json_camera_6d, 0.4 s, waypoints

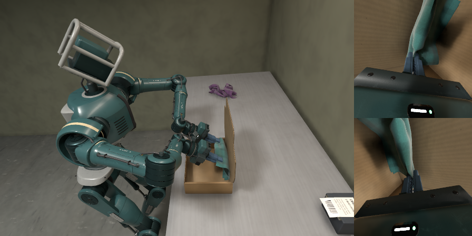R 188 188 967, 90 39 19, 43 -73 -54, 4. L 197 115 1073, 90 39 19, -42 72 55, 4. Base. Camera 828, -11 -82 -56
{"right": {"position": [0.188, 0.188, 0.967], "rotation": [0.074, -0.564, 0.823, 0.430, -0.726, -0.536], "gripper": 0.004}, "left": {"position": [0.197, 0.115, 1.073], "rotation": [-0.074, 0.572, -0.817, -0.424, 0.723, 0.545], "gripper": 0.004}, "base": [0.000, 0.000, 0.000]}

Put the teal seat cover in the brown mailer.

{"right": {"position": [0.137, 0.204, 0.982], "rotation": [0.073, -0.563, 0.823, 0.696, -0.563, -0.446], "gripper": 0.006}, "left": {"position": [0.145, 0.131, 1.089], "rotation": [-0.078, 0.569, -0.819, -0.689, 0.563, 0.457], "gripper": 0.000}, "base": [0.000, 0.000, 0.000]}
